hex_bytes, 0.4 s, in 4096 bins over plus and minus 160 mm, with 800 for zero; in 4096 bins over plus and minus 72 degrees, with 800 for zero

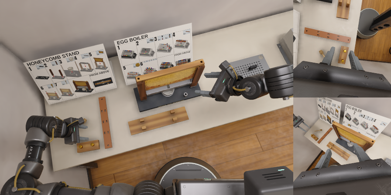R 179 817 330, -60 72 34, 50 0 87, 70. L -345 1075 191, 34 94 7, 18 0 -98, 46. Base. Camera 1284, -4 95 32, 100 5 0

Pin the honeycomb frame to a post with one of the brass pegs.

8027FD8028008008005C444392CA27800800800956800800800
